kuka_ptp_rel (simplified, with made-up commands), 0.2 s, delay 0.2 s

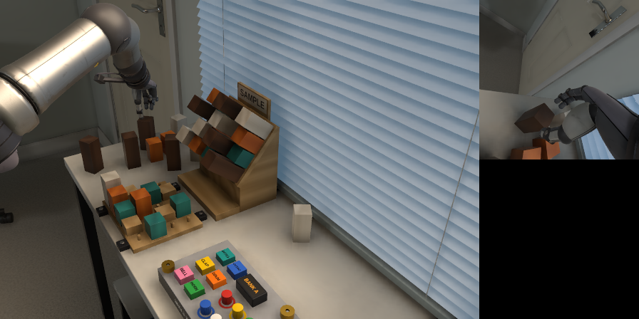R joints 113 -18 49 72 -79 -25 47, 492 252 841, 0 0 -100, 70 71 0, 49, tips 12 8 104, 20 70 105, 5 70 105, -8 34 55. Torso joints 706. Base. Camera 53 -878 1390, 48 71 -51, 83 -56 0

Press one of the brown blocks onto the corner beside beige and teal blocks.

PTP_REL {A1 -0.60, A2 0.19, A3 0.35, A4 -0.28, A5 -0.67, A6 -0.34, A7 -0.03}
GRIP(49.4)
